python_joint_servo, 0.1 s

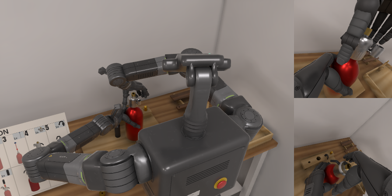R joints 103 1 -96 83 80 -116 138, 460 -3 239, -3 -2 -100, 46 -89 0, 96, tips 15 -12 123, 21 106 124, 4 106 125, -13 107 122, -28 104 102. L joints 62 42 -85 106 49 -19 86, 461 -16 121, -14 -82 -55, -98 18 -1, 83, tips 13 6 124, 21 -91 125, 4 -92 126, -12 -93 122, -27 -88 110. Torso joints 362. Base. Camera -443 359 1002, 71 -34 -61, -43 -90 1
right.servo_j([1.791, 0.023, -1.672, 1.447, 1.404, -2.029, 2.406])
right.gripper.move(0.096)
right.move_thumb(0.015, -0.012, 0.123)
right.move_index(0.021, 0.106, 0.124)
right.move_middle(0.004, 0.106, 0.125)
right.move_ring(-0.013, 0.107, 0.122)
right.move_little(-0.028, 0.104, 0.102)
left.servo_j([1.083, 0.741, -1.476, 1.843, 0.860, -0.330, 1.505])
left.gripper.move(0.083)
left.move_thumb(0.013, 0.006, 0.124)
left.move_index(0.021, -0.091, 0.125)
left.move_middle(0.004, -0.092, 0.126)
left.move_ring(-0.012, -0.093, 0.122)
left.move_little(-0.027, -0.088, 0.110)
torso.move(0.362)
base.move(0.000, 0.000, 0.000)

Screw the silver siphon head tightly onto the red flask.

right.servo_j([1.795, 0.030, -1.672, 1.463, 1.398, -2.022, 2.388])
right.move_index(0.021, 0.105, 0.124)
right.move_ring(-0.012, 0.107, 0.122)
right.move_little(-0.028, 0.105, 0.102)
left.servo_j([1.095, 0.740, -1.484, 1.845, 0.875, -0.344, 1.505])
left.gripper.move(0.068)
left.move_thumb(0.015, -0.039, 0.125)
left.move_index(0.020, -0.064, 0.123)
left.move_middle(0.004, -0.063, 0.121)
left.move_ring(-0.012, -0.088, 0.122)
left.move_little(-0.028, -0.089, 0.110)
